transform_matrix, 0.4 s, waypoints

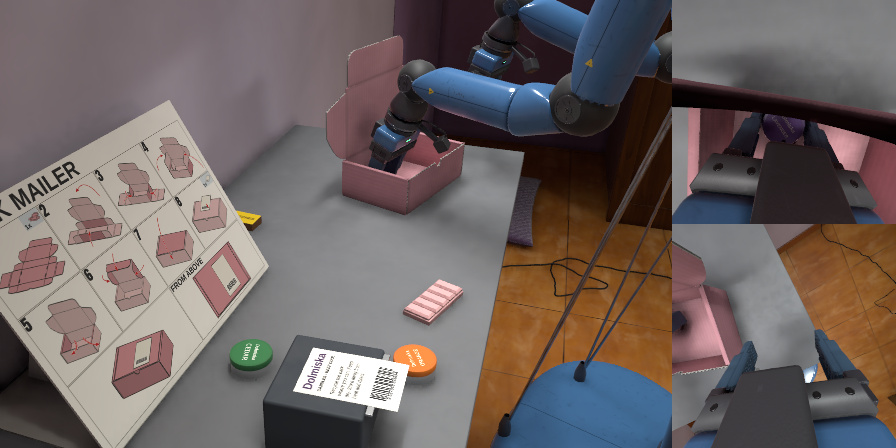R 476 -117 122, 26 0 -97, 0 -100 1, 84. L 546 146 20, 32 0 -95, 0 -100 0, 60. Base. Camera -113 1183 575, 52 -71 -47, -80 -60 1
right matrix: 0.967 0.002 0.256 0.476 0.004 -1.000 -0.005 -0.117 0.256 0.005 -0.967 0.122; gripper: 0.084
left matrix: 0.946 0.001 0.325 0.546 0.000 -1.000 0.003 0.146 0.325 -0.003 -0.946 0.020; gripper: 0.060
base: 0.000 0.000 0.000

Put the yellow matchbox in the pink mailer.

right matrix: 0.965 0.002 0.262 0.477 0.002 -1.000 -0.003 -0.117 0.262 0.003 -0.965 0.122
left matrix: 0.947 -0.001 0.323 0.547 -0.003 -1.000 0.004 0.146 0.323 -0.004 -0.946 0.049; gripper: 0.064
